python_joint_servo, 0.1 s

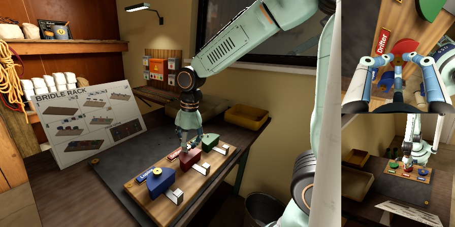R joints -16 -6 125 -4 50 -167, 315 85 100, 0 0 -100, -100 -10 0, 22, tips 0 -19 146, 16 9 146, -17 10 146. Torso joints 132. Base. Camera -48 410 446, 75 -52 -41, -56 -83 0
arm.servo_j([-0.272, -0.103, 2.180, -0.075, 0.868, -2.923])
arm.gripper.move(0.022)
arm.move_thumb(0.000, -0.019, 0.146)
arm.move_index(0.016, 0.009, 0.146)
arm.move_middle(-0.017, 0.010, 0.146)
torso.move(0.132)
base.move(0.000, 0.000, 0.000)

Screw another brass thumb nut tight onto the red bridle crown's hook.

arm.servo_j([-0.272, -0.099, 2.187, -0.076, 0.857, -2.922])
arm.gripper.move(0.007)
arm.move_thumb(0.000, -0.012, 0.143)
arm.move_index(0.007, 0.004, 0.141)
arm.move_middle(-0.007, 0.005, 0.141)
